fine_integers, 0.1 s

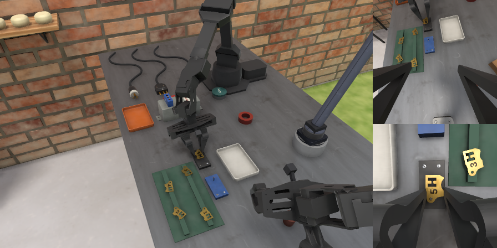R 361 -96 29, -6 31 -95, 100 4 -4, 23. L 321 191 167, 5 -67 -74, -97 14 -20, 66. Camera 587 434 648, -26 -71 -66, -93 36 -2
36077,-9631,2921,-19940,-20692,-2668,2270,32120,19109,16725,16246,-20320,8326,6600

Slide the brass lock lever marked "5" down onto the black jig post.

36076,-9607,2692,-19935,-20741,-2642,1270,32128,19102,16724,16248,-20320,8326,6600
